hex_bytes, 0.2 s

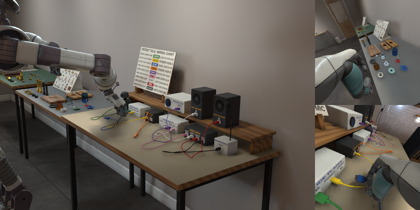R -228 746 2497, 18 97 17, 60 3 -80, 0, tips 21 47 134, 28 64 135, 9 54 85. L -728 534 2825, 20 97 14, 59 0 -81, 11, tips 24 -36 133, 26 -80 135, 8 -54 93. Base. Camera 1571, 0 26 97, 100 0 0

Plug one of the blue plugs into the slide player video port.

7FB81981C7DA7FE876FFF8008008008008008008007FF812800800800800800800E85800800800800800800800800800800800800
